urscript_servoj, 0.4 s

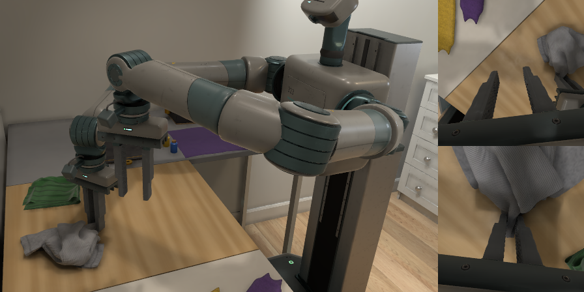R joints 92 9 -99 67 -85 82 -163, 710 -9 775, 0 0 -100, 65 -76 0, 15. L joints 106 31 -92 89 -76 96 -66, 645 166 961, 0 -1 -100, 83 -56 0, 42. Torso joints 555. Base. Camera 804 915 1423, -38 -82 -42, -92 40 6
servoj([1.5994, 0.1551, -1.7279, 1.1642, -1.4876, 1.4369, -2.8479]) # right
rq_move(225) # right
servoj([1.8518, 0.5460, -1.6025, 1.5542, -1.3309, 1.6835, -1.1517]) # left
rq_move(171) # left
set_torso([0.555])
set_base([0.000, 0.000, 0.0000])

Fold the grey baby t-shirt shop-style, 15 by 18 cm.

servoj([1.5941, 0.1574, -1.7300, 1.1651, -1.4903, 1.4325, -2.8492]) # right
rq_move(236) # right
servoj([1.8518, 0.5453, -1.6025, 1.5525, -1.3308, 1.6840, -1.1527]) # left
set_base([0.000, 0.000, -0.0003])
